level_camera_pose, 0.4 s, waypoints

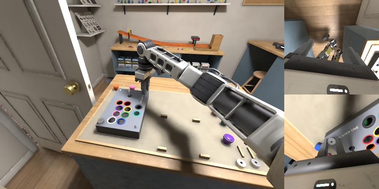R 16 347 509, 0 100 0, -52 0 -85, 24. L -409 225 -11, 0 100 0, 42 0 91, 110. Base. Camera 419, 0 59 81, 100 0 0
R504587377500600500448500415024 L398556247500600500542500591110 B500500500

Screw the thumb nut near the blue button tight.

R504587377500600500444500417016
